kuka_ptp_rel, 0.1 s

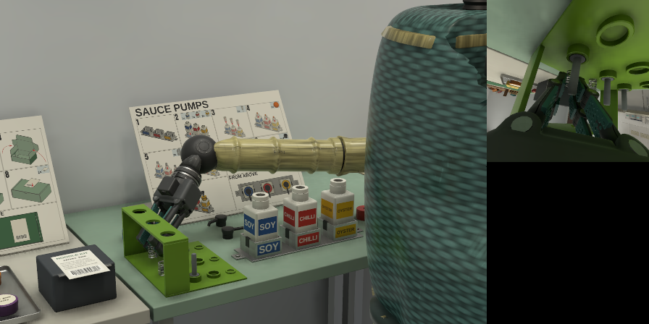R joints 64 12 101 91 105 59 -50, 601 319 52, -39 69 -61, -89 -46 5, 17. Torso joints 656. Camera -858 918 660, 84 -47 -27, -49 -87 -1

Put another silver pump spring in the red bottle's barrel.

PTP_REL {A1 0.18, A2 0.29, A3 0.19, A4 0.17, A5 0.24, A6 0.23, A7 -0.02}
GRIP(0.4)
